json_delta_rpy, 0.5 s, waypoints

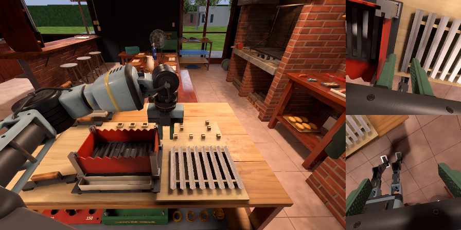R 350 -253 334, 0 0 -100, 0 -100 0, 110. L 465 159 173, -1 1 -100, 29 -96 -1, 25. Base. Head 17 34. Camera 106 26 524, 79 24 -57, 29 -96 0

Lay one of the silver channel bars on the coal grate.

{"right": {"position": {"x": -0.2, "y": -0.4, "z": 0.9}, "rotation": {"roll": 0.1, "pitch": 0.2, "yaw": 0.0}}, "left": {"position": {"x": 39.3, "y": -28.7, "z": -81.7}, "rotation": {"roll": -0.5, "pitch": -0.1, "yaw": 0.8}}, "base": {"forward": 0.1, "left": 0.0, "turn_left": 0.0}}
